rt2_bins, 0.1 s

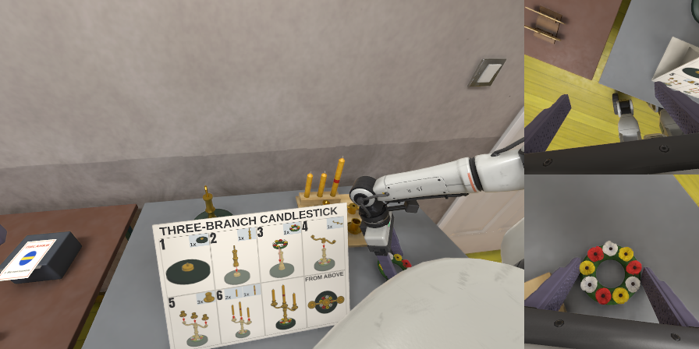R 171 -558 24, -51 -20 -83, -37 93 0, 93. L 470 170 384, 0 0 -100, 0 -100 0, 128. Base. Head -38 37. Camera 139 -53 598, 63 -49 -60, -61 -79 0

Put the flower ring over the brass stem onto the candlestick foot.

0 128 128 134 128 128 128 80 128 128 128 128 128 128 0 128 128 128 128 128
